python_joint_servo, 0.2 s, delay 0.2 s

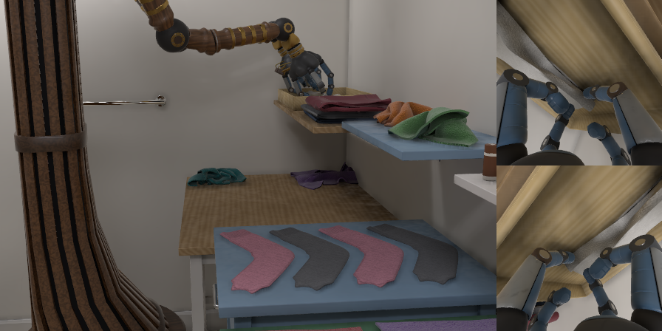R joints -45 30 36 73 -25 -67 19, 841 1 1113, 53 -2 -85, 84 -14 53, 31, tips 0 -26 179, 34 0 132, 0 25 179, -34 0 133. L joints -24 31 41 75 -2 -71 -28, 878 213 1115, 51 -16 -84, -83 14 -53, 32, tips 0 24 177, 34 0 132, 0 -28 179, -34 0 132. Torso joints 724. Camera 46 -1943 1282, 25 95 -20, 97 -26 -1
right.servo_j([-0.778, 0.532, 0.624, 1.281, -0.429, -1.167, 0.338])
right.gripper.move(0.031)
right.move_thumb(0.000, -0.026, 0.179)
right.move_index(0.034, 0.000, 0.132)
right.move_middle(0.000, 0.025, 0.179)
right.move_ring(-0.034, 0.000, 0.133)
left.servo_j([-0.426, 0.540, 0.716, 1.306, -0.038, -1.241, -0.488])
left.gripper.move(0.032)
left.move_thumb(0.000, 0.024, 0.177)
left.move_index(0.034, 0.000, 0.132)
left.move_middle(0.000, -0.028, 0.179)
left.move_ring(-0.034, 0.000, 0.132)
torso.move(0.724)

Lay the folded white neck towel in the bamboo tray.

right.servo_j([-0.790, 0.531, 0.636, 1.296, -0.432, -1.176, 0.333])
right.gripper.move(0.032)
right.move_thumb(0.000, -0.025, 0.177)
right.move_middle(0.000, 0.027, 0.179)
left.servo_j([-0.430, 0.535, 0.717, 1.320, -0.036, -1.250, -0.485])
left.move_ring(-0.033, 0.000, 0.133)
